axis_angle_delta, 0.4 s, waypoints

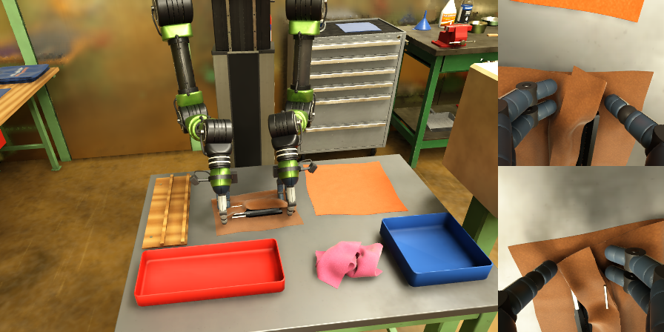R 569 -44 871, 2 0 -100, -99 -10 -2, 48, tips 0 -33 145, 12 32 147, -12 32 147. L 536 142 871, 2 0 -100, 99 15 2, 48, tips 0 33 145, 12 -32 147, -12 -32 146. Base. Camera 1395 76 1560, -84 -4 -54, -3 100 -4

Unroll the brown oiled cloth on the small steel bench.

right position: 0.0 -0.3 -0.1; rotation: 0.05 1.00 0.00 1.7; gripper: 3.2; thumb: 0.0 1.1 -0.3; index: 0.0 -0.9 -0.1; middle: 0.0 -0.8 -0.1
left position: 0.0 0.1 -0.1; rotation: 0.06 1.00 0.00 2.1; gripper: 3.9; thumb: 0.0 -0.4 0.0; index: 0.0 0.4 0.0; middle: 0.0 0.4 -0.1
base: 0.0 0.0 0.0
